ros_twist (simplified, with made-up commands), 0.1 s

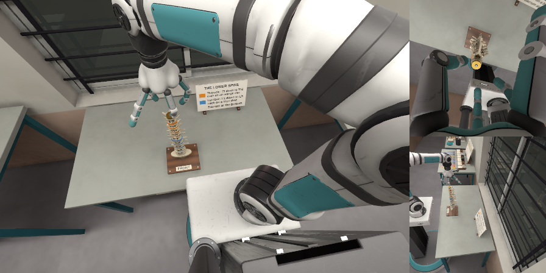R 356 236 455, 0 0 -100, -59 -81 0, 69, tips 0 -42 145, 113 -37 129, 25 35 145, -25 35 145, -113 -37 129. Base. Camera 4 177 861, 47 -8 -88, -16 -99 0

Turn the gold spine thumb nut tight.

twist: {linear: {x: 0.122, y: -0.068, z: 0.002}, angular: {x: 0.00, y: 0.00, z: 0.00}}
gripper: {position: 0.070}
thumb: {thumb_x: 0.000, thumb_y: 0.000, thumb_z: 0.000}
index: {index_x: 0.000, index_y: 0.000, index_z: 0.000}
middle: {middle_x: 0.000, middle_y: 0.000, middle_z: 0.000}
ring: {ring_x: 0.000, ring_y: 0.000, ring_z: 0.000}
little: {little_x: 0.000, little_y: 0.000, little_z: 0.000}
cmd_vel: {linear: {x: 0.000, y: 0.000}, angular: {z: 0.00}}
